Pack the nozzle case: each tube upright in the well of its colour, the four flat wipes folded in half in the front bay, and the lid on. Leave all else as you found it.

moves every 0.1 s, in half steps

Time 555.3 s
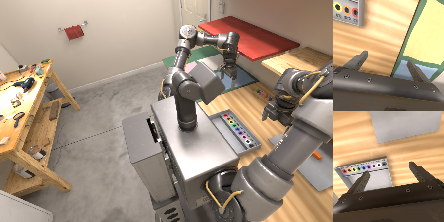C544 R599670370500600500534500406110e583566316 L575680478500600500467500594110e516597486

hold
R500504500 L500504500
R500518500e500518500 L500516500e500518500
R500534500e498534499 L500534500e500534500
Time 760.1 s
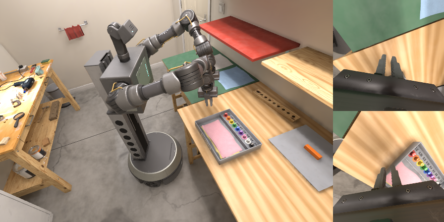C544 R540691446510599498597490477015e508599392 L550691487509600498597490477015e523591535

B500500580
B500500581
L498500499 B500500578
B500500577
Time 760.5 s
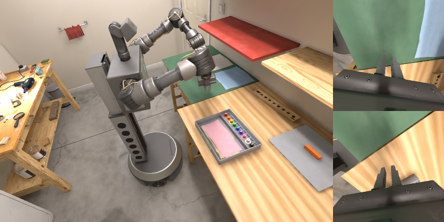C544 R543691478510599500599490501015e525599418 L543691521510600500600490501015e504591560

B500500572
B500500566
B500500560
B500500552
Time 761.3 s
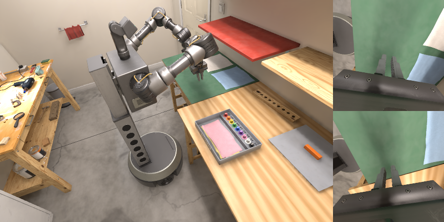C544 R536691515510599503595489529015e536599455 L524691556509600502595490529015e473591585

R501500496 L501498496
hold
hold
L500500500
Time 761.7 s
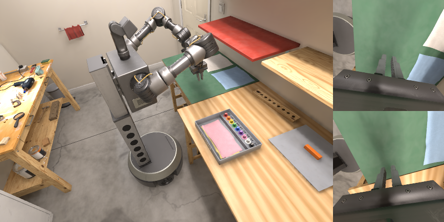C544 R536691515510599503595489529015e536599456 L524691555509600503595490529015e473591585

hold
hold
R507502501501500498500 L507502501501500498500
R518506499501500496500 L517506501501500496500
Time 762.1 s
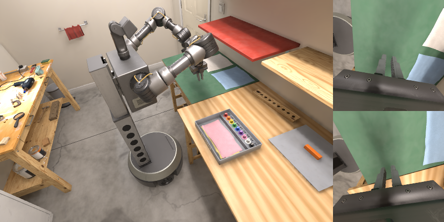C544 R536691515510599504595489529015e536599456 L524691556510599503595490529015e473591585

R536512500502500494500 L534510502502500494500
R550516504502500491500 L550516504502498491500
R565520505504498488500 L563522504504498488500
R570524505504498485500 L570524505504500485500
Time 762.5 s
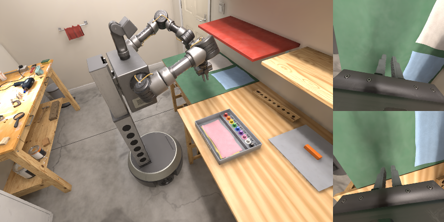C544 R548695515518598506594481529015e537602455 L536695556517598505594482530015e477596581

R574524503504500485500 L573522504505500484500
R575524506504500485500 L573522504505498484500e526530470
R575522506505498484500 L573524504504498485500e526536470
R575524506505498484500 L574524503504500485500e526550477
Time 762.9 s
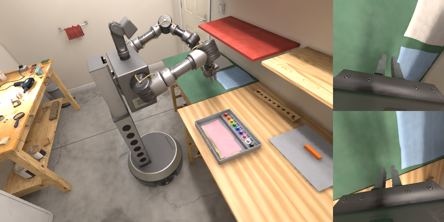C544 R564700516528595509591470529015e539607455 L552700557527596508591472530015e483603575

R576524504506500487500 L573524504505500484500
R575524506506500487500e505524504 L575526506505498484500
R572526506504498485500e502526507 L572528506504498485500
R569530506504498485500e505540507 L569530504504500488500e522562466
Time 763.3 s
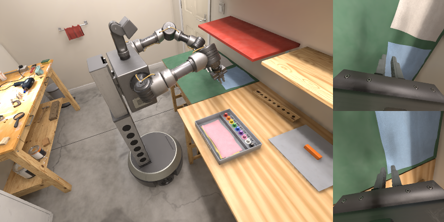C544 R580706518537592512587461529015e540613456 L567706558537592512588461529015e488614569

R557532505503500490500e506550502 L557532505503500490500e518564474
R546532506502500494500 L546534506e514560473
R533530506502500497500 L533528506501500496500e510552475
R525522504 L525522504
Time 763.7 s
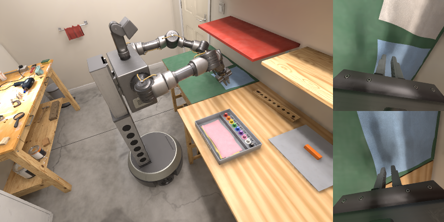C544 R590713519541590513586457528015e540622458 L577712559540591513586458529015e491626563

R516514502501500498500 L516514502502498497500
R509506502 L510508500
R504504501 L504504501
hold
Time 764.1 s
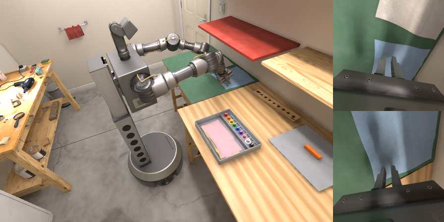C544 R592714519541590514586457528015e540625459 L579714560541590514585457529015e492630559

hold
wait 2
L500500500
R500502500 L500502500
L498504499
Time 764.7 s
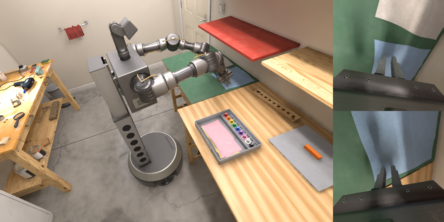C544 R592714519541590514586456528015e540625459 L579714560541590514585457529015e492631559

R500504500 L498504499
R500504500 L500504500
R498504499 L500504500
hold
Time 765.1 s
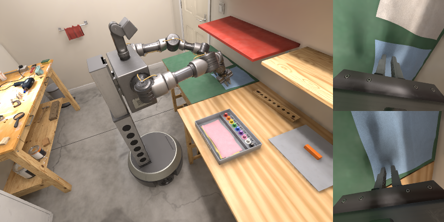C544 R592715519542590514585456528015e540625459 L578715560541590514585456529015e492631559

hold
hold
R496504499 L496504499
R491504498 L492504497499500502500
R482504493 L484504495
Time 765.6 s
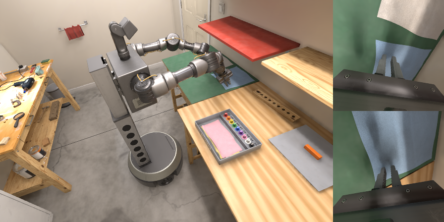C544 R591715519542590514585456528014e540625459 L578715559541590514585456529014e492631560

R472504490 L473504492
R462504490499500504500 L462504490499502504500
R454504487498500506500 L454504487498502506500
R448504485498500506500 L448504485498500506500
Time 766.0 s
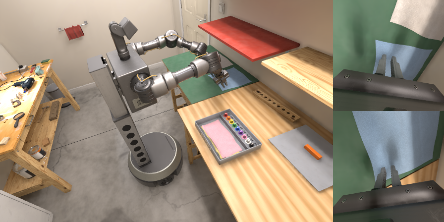C544 R583715516540591514586458528015e542623455 L570715557540591513586458529014e490627567

R444504484498498506500 L444504484498500506500
R442504482498500506500 L444504484498500506500
R442504482498500506500 L444504484498500506500
R444504484498500506500 L443504485498500506500
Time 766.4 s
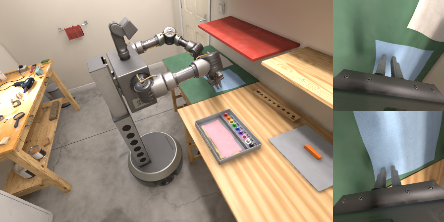C544 R571715513537592513587461528015e543621451 L559715553537592512587461529014e487623574

R442504482498500506500 L441504484498500506500
R442504482498500506500 L442504482498500506500
R442504482498500506500 L444504484498500506500
R444504484496500505500 L444504484499502507500
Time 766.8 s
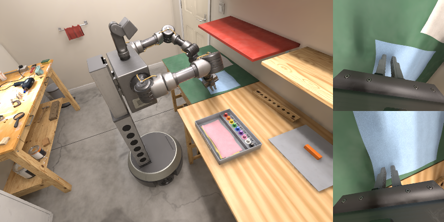C544 R560715510535593512589464528015e543621449 L547715550534593511589464530014e485622579

R442504482496500505500 L441504484499502507500
R442504482498500506500 L443504485498500506500
R442502482498500506500 L442504482498500506500
R442502482498500506500 L444504484498500506500
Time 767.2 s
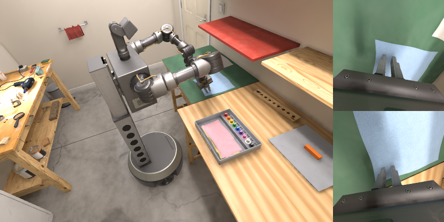C544 R548715506532594511590467529015e543620449 L536715547531595510590467529014e483621583

R442502482498500506500 L444504484498500506500
R444502484498500506500 L441504484498500506500
R444502484498500506500 L442504482498500506500
R448504485 L446504485
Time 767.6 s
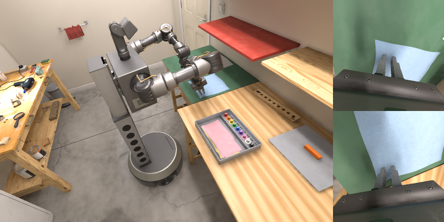C544 R538715503529595510591470529015e543620450 L526715544529595508591470530014e481620585

R453502485499500504500 L450504486501500506500
R460502489 L459504488501500506500
R469502491498500503500 L467504489499500504500
R479502494498500503500 L477504494
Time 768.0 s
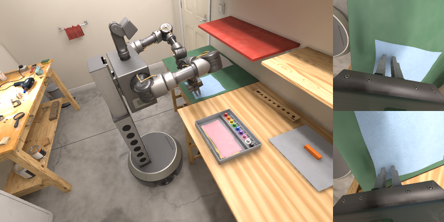C544 R529715500527596509591472529015e543620452 L517715541527596508591472530014e481620585

R488502496 L484502498
R494502498
L496504499500500503500
hold
